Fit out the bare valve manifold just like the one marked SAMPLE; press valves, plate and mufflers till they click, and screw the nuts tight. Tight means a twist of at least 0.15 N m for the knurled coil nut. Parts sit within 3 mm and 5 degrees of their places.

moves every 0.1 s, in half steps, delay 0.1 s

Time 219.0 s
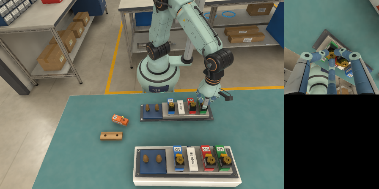C549 R563662371500600500400500494018t500483645i515506646m486510646e523564439

R497498499500530500500
R497498499500520500500
R497498499500516500500i470493481m521478482
R500500500500500500500
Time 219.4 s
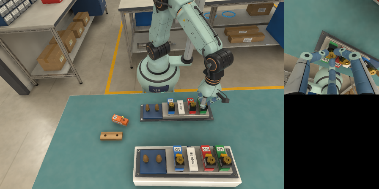C549 R563662371500600500400500510018t500483645i516505646m487510646e523564439

Rt501520489i469494481m521477482
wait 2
Rt501520489i469494481m521476482
Rt501518490i472492482m521480483
Rt500509496i487496494m510491494
Rt500499500i501500500m500501500
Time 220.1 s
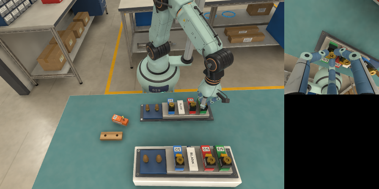C549 R563663371500600500400500508018t500483645i516506646m486510646e523564439

Rt500497500i502502500m498501500
Rt500496500i503503500m496501500
Rt500497500m496501500
hold
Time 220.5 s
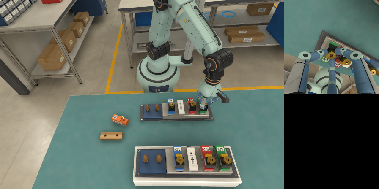C549 R563662371500600500400500508025t500479646i519508646m484512646e523564439

Ri502502500m497501500
Rt500498500i502503500m497500500
Rt500498501
hold
hold
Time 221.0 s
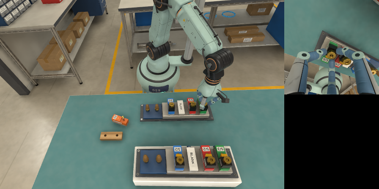C549 R563662371500600500400500508032t500476646i521511646m479513647e523564439

R500486500i500501500
R500470500
R500464500
R496462502497500499500t500494500i505503500m495503500
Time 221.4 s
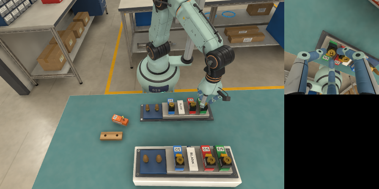C549 R563658371500600500400500508032t500476647i521512646m479513647e522564440

R479444511487500496500t500482500i515509500m484509500
R461424520475500490500t500480500i517510500m482510500
R455422526469500489500
R459426521470500491500i507504500
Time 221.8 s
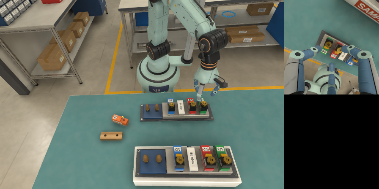C549 R556643374506599484401507508069t500457647i537521646m463522647e512559458

R465436516476500492500
R469444514478500493500
R473452514481500494500
R477460512485500497500
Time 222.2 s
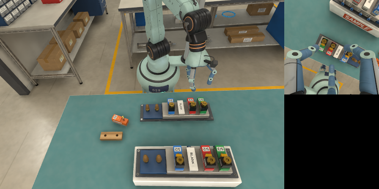C549 R550631376511594469401514506074t500455647i539522646m461523647e506558471

R487478505492500497500
hold
hold
hold
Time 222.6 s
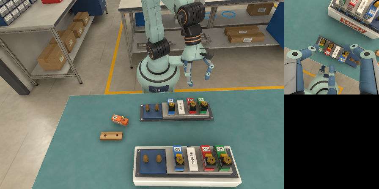C549 R548627377513592464401516505074t500455647i539522646m461523647e503558478

hold
hold
hold
hold
